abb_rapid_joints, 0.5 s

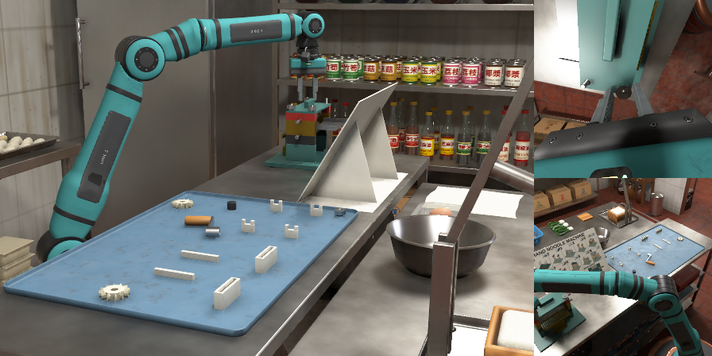R joints -54 19 67 0 93 -67, 525 639 190, 0 0 -100, -85 -52 0, 34. Base. Camera 1422 -1436 495, -43 87 -25, 89 45 0
MoveAbsJ [-54.0,19.4,66.7,-0.1,93.4,-67.4], vmax, fine, tool0;
g_MoveTo 33.6;
Set_base [0.0,0.0,0.0];

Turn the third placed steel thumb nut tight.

MoveAbsJ [-54.0,19.4,66.7,0.0,93.4,-86.5], vmax, fine, tool0;
g_MoveTo 0.0;
Set_base [0.0,-0.1,0.0];
